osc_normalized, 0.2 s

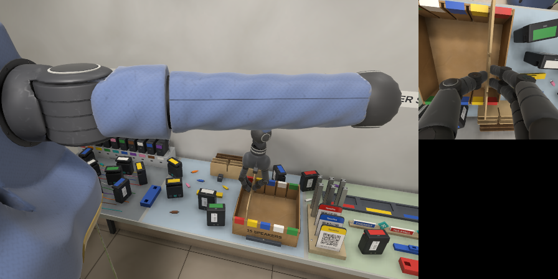R 518 -637 154, 2 5 -100, 23 97 6, 0, tips 0 -11 176, 15 11 178, -15 10 178. Base. Camera -378 -494 923, 86 4 -51, 4 -100 -1

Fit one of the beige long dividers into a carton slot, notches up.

[-0.001, 0.001, -0.117, 0.000, 0.000, 0.000, 1.00, 0.000, 0.000, 0.000, 0.000, 0.000, 0.000, 0.000, 0.000, 0.000, 0.000, 0.000, 0.000]
